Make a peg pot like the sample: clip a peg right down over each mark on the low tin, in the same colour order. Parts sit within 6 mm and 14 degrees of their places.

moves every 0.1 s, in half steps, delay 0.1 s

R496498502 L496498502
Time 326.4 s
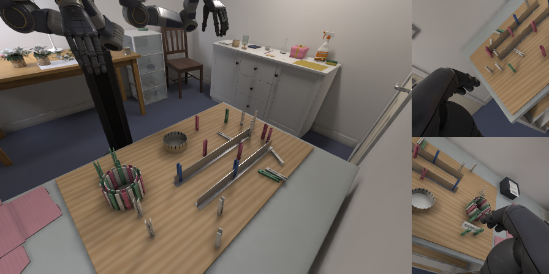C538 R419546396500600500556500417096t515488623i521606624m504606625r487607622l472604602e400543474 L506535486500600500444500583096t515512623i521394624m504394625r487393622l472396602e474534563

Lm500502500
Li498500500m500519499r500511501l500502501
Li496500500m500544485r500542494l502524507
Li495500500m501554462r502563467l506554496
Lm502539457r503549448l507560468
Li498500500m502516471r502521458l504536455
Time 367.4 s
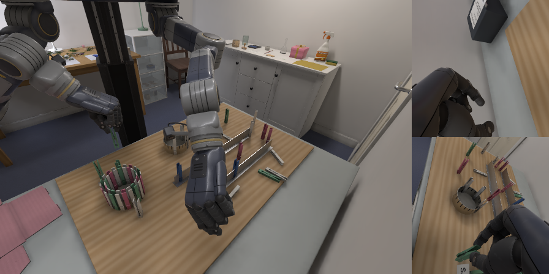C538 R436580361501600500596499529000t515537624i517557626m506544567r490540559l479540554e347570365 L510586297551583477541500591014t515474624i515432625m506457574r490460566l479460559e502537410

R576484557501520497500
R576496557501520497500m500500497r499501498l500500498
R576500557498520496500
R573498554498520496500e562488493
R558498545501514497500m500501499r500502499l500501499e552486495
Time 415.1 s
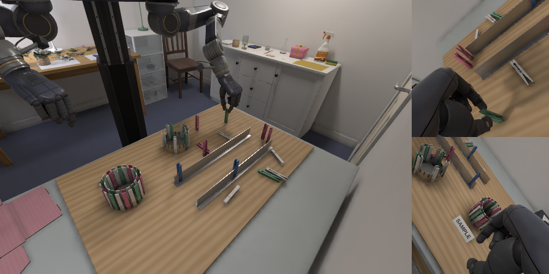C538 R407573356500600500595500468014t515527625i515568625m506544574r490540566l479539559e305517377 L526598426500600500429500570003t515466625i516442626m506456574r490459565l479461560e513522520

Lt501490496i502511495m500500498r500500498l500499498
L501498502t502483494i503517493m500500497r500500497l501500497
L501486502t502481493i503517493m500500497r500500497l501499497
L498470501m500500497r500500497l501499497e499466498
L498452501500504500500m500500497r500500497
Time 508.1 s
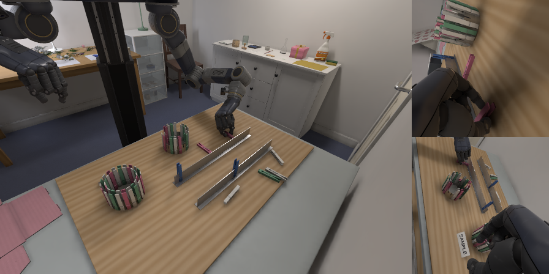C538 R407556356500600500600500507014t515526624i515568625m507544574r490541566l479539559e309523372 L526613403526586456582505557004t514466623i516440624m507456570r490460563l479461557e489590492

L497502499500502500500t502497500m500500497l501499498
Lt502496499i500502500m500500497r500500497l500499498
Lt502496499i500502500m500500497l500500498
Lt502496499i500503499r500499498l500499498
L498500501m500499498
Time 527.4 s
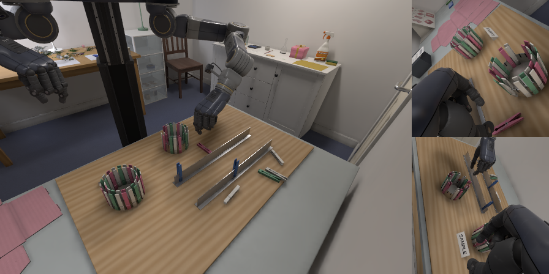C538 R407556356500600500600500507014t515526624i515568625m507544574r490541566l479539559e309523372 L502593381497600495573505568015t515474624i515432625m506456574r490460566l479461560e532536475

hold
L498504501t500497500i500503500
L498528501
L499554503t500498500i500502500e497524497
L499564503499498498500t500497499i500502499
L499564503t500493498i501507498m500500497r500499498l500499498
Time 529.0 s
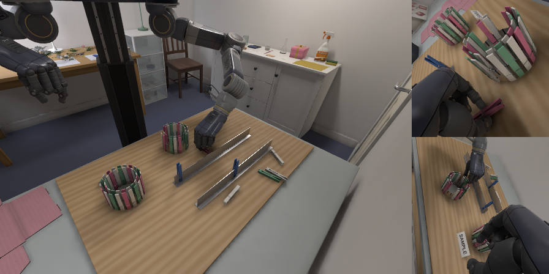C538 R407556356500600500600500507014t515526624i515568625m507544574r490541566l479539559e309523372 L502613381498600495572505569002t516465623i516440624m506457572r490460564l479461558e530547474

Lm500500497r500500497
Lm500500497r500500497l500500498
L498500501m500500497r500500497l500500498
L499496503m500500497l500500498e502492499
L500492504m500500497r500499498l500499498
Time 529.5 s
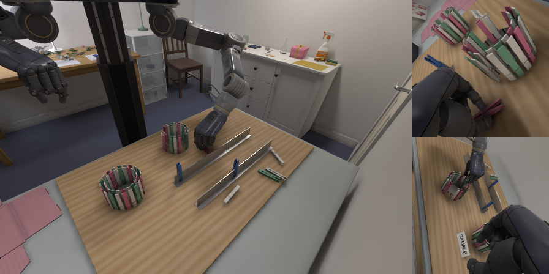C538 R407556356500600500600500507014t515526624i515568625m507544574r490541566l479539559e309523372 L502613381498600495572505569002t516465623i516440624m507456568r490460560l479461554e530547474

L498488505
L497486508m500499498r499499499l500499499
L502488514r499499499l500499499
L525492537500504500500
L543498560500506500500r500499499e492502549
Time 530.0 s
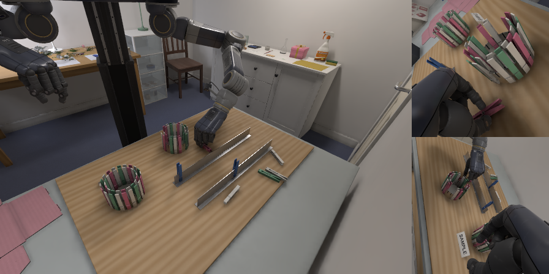C538 R407556356500600500600500507014t515526624i515568625m507544574r490541566l479539559e309523372 L503610384498600495573505569002t515464623i516440624m507455564r490459557l478459552e530545479

L532506545501504502500r500499499e493504535
L510512518e497506508
L498512501500502500500
L497508499t500497500
Lt500499500i500501500
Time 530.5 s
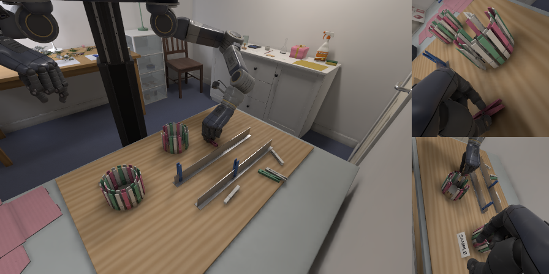C538 R407556356500600500600500507014t515526624i515568625m507544574r490541566l479539559e309523372 L508612391497600495575505566002t515464623i516440624m507455564r490458557l478459552e529547483

L499498503t500501500i500499500
L499490503
L498482501
L498484501496500495500
L495490504490500491500
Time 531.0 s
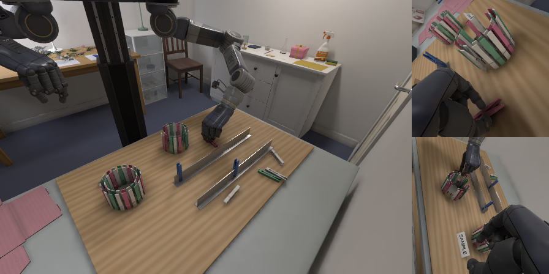C538 R407556356500600500600500507014t515526624i515568625m507544574r490541566l479539559e309523372 L508611391498600495575505566004t515466623i516439624m507455564r490458557l478459552e529546483

L493490509483500485500
L491486510479500481500t500502500m500500502r500501502l500500502e491494541
L491486510478500479500t500504501i500498501m500501505r500501504l500501504e489492541
L491486510478500479500t500504501m500501504l500501502e486496545
L491486510476500480500t500503501i499497501m500502505r500503504l501502503e483500542
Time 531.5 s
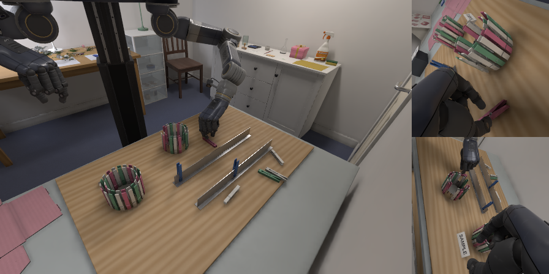C538 R407556356500600500600500507014t515526624i515568625m507544574r490541566l479539559e309523372 L507607392512597480575504565005t515467623i516438624m507456566r490459559l478459554e527545493

L491488510477500482500t500502500m500502504r500502504l501501503
L493490509482500484500l501501503
L496492506486500488500t500501500m500500502r500500502
L497496503r500499502l500500502
Lm500499502
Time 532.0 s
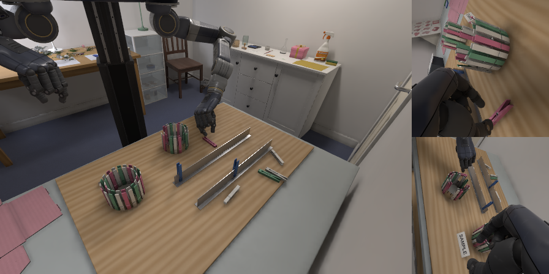C538 R407556356500600500600500507014t515526624i515568625m507544574r490541566l479539559e309523372 L506604393528588462576504565009t515471624i515435625m507458572r490461564l479461558e522546503

L498498501500500500500
hold
L498502501m499499501
L494514501
L491526499
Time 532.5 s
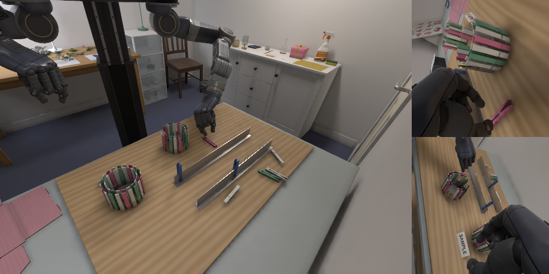C538 R407556356500600500600500507014t515526624i515568625m507544574r490541566l479539559e309523372 L506604393527588462576504565010t515471624i515435625m507457573r490460566l478461559e522546503

L494532501
L496534502
L499526503
L499514503e502502495
hold
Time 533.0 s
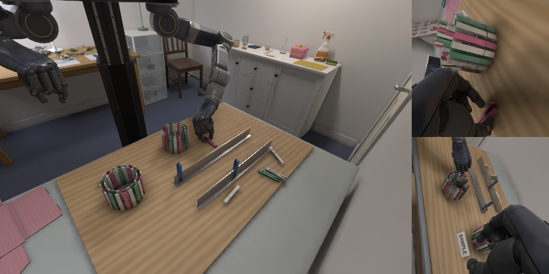C538 R407556356500600500600500507014t515526624i515568625m507544574r490541566l479539559e309523372 L505612393527588462576504565010t515471624i515435625m506457574r490460566l478461559e521551502

L501504502
L500504500
Lt501496500i500505500
hold
Li500505500
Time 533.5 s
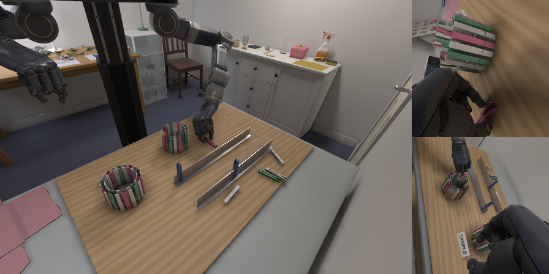C538 R407556356500600500600500507014t515526624i515568625m507544574r490541566l479539559e309523372 L505612393528588462576504565009t514470624i515436625m506457574r490460566l478461559e521550502

Lt502496500i501505500
Lt502496500i501505500
Lt502496500i501506500
Lt501499500i500503499
Lt502494498i501506497m500500499r500500499l500500499
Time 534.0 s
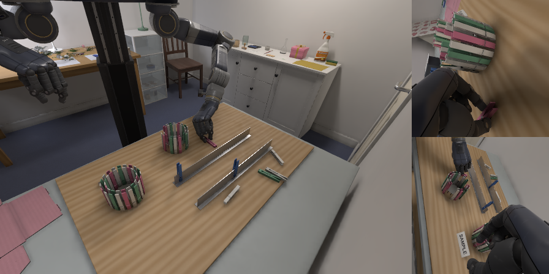C538 R407556356500600500600500507014t515526624i515568625m507544574r490541566l479539559e309523372 L505612393528588461576504565003t513467625i516442626m506457574r490460566l478461559e521550502

Lt502491497i501508496m500500497r500500497l501500497
Li501507498
L499502503i501507498m500500497r500500497l501499497
L499498503m500500497r500500497
L499496503m500500497l500499498
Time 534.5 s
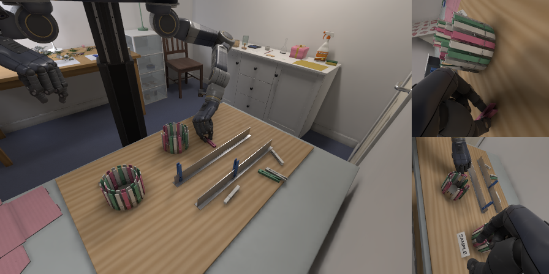C538 R407556356500600500600500507014t515526624i515568625m507544574r490541566l479539559e309523372 L505613393528588461576505565001t513466624i516444625m506456571r490460563l479461556e521550502

L498490501t502493498i501506498m500500497r500500497l500500498
L498484501t502496499i501504499m500500497r500499498l500499498
L499480503l500499499
L499478503t501495499m501500500r500499500l500500501
L499474503i500504499m500500501r500499501
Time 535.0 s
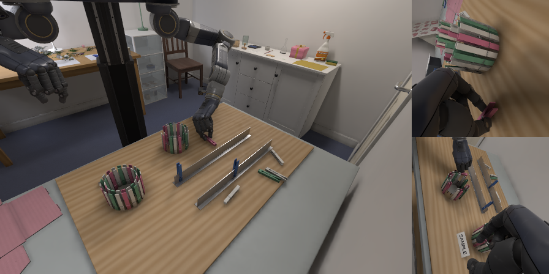C538 R407556356500600500600500507014t515526624i515568625m507544574r490541566l479539559e309523372 L505610393527588462576504565002t515467624i516443626m506456567r490459559l479459553e522549502

L498466501
L498452501
L498452501503498501500
L496460502507496506500e513468490
L496474502511494511500
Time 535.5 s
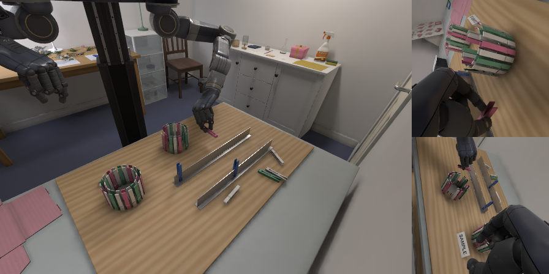C538 R407556356500600500600500507014t515526624i515568625m507544574r490541566l479539559e309523372 L504599393527589463575504566002t514466624i516442626m506456567r490459560l478460554e524541502

L494488502518492516500
L493496503522488521500
L493498503523486523500
L493498503524488525500
L493498503524488527500e514488470
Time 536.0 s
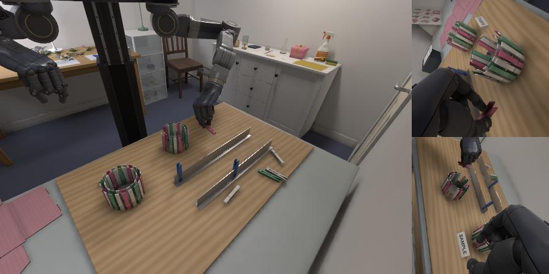C538 R407556356500600500600500507014t515526624i515568625m507544574r490541566l479539559e309523372 L503596394515597480569504573002t514466624i516442626m506456567r490459560l478460554e527538497

L493498503524486527500
L493500505522486527500
L493500505521486528500t500496499i501505498
L493500503521486528500
L493500505519488529500e504508479
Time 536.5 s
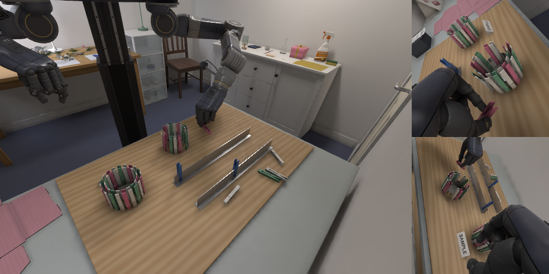C538 R407556356500600500600500507014t515526624i515568625m507544574r490541566l479539559e309523372 L500596396490599503558504582002t514466624i516443626m506456567r490459560l478460554e529537490

L493500505520488531500
L493500505520486531500
L493502505517486530500
L492502508515488531500
L492502508516488532500
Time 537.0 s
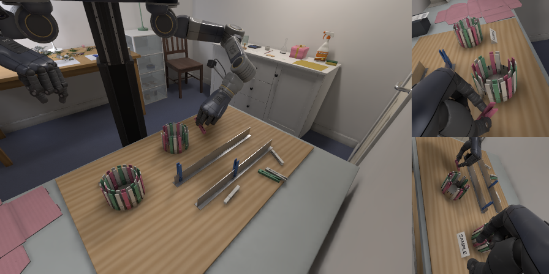C538 R407556356500600500600500507014t515526624i515568625m507544574r490541566l479539559e309523372 L497597397458589518545503589002t514467624i516443625m506456568r490459560l478460554e529542486

L494502507516486532500e496520495
L494502507513486531500e495520498
L494504507511486532500e493526499
L492504508512488534500
L492504508511488532500
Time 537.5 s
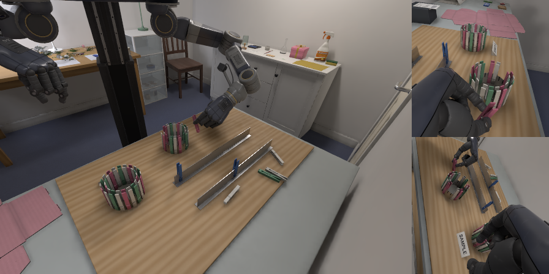C538 R407556356500600500600500507014t515526624i515568625m507544574r490541566l479539559e309523372 L495597399432570522533503594002t514467624i516443625m506456568r490459560l478460554e528548486

L492504508510488528500
L494502507506490525500
L496500506504492520500
L497500503503496512500
hold
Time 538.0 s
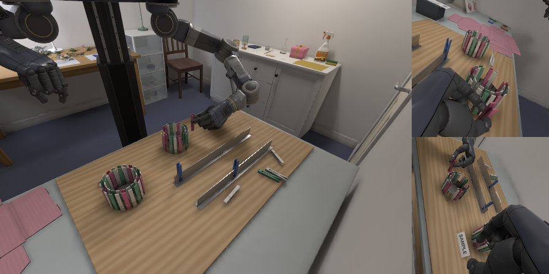C538 R407556356500600500600500507014t515526624i515568625m507544574r490541566l479539559e309523372 L493597400415549519523503597002t514467624i516443625m506456568r490459560l478460554e525556488

hold
hold
L499500503507498497500
L501502502514494496500
L501510502
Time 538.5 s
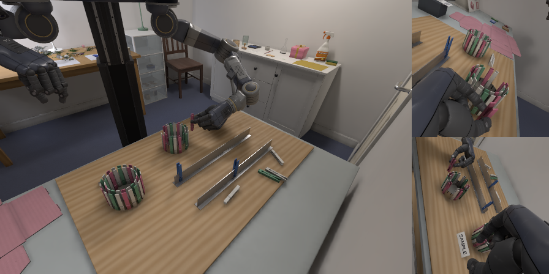C538 R407556356500600500600500507014t515526624i515568625m507544574r490541566l479539559e309523372 L493597400414547519520497598002t514467624i516443625m506456568r490459560l478460554e525555488

L499518503
L499522503e501504491
L498520501e501504491
L500514500
L499510503
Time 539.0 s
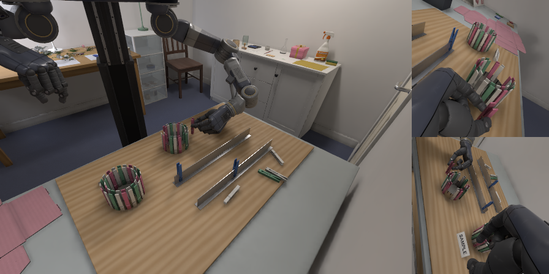C538 R407556356500600500600500507014t515526624i515568625m507544574r490541566l479539559e309523372 L493602400414547519520496598002t514467624i516443625m506456568r490459560l478460554e525556487

L499506503
hold
L498500501
Lt500496499i500503499
Lt500499500i500501500
Lt500501500i500499500
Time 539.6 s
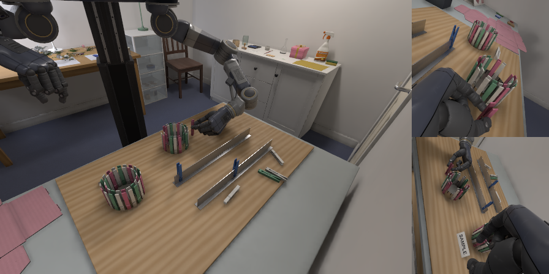C538 R407556356500600500600500507014t515526624i515568625m507544574r490541566l479539559e309523372 L493603400414547519520496598002t514467624i516443625m506456568r490459560l478460554e524557487

Lt500502500i500498500
Lt501503500i500497500
Lt500504500i499496500
Lt501510500i499488500m500500502r500500502l500500502
Lt501508500l500500503
